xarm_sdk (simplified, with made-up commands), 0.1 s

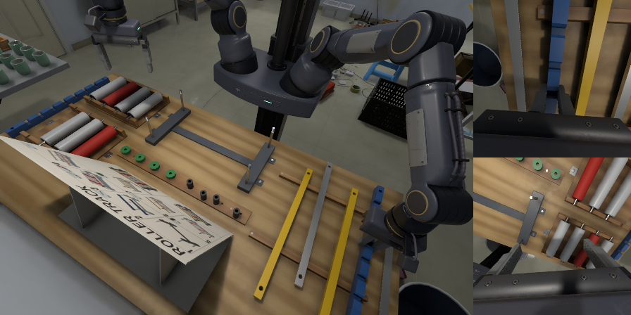R 495 -281 1022, 1 0 -100, 50 -87 0, 110. L 540 512 829, 0 0 -100, -3 -100 0, 18. Camera 878 279 1372, -57 -27 -77, -50 86 7
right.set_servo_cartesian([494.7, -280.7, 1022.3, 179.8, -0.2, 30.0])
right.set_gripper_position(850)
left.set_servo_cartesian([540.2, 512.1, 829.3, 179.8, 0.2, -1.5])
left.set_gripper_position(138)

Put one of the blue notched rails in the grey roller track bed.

right.set_servo_cartesian([494.9, -280.6, 1022.3, 179.9, -0.2, 30.0])
left.set_servo_cartesian([540.2, 510.7, 835.8, 179.8, 0.3, -1.2])
left.set_gripper_position(0)
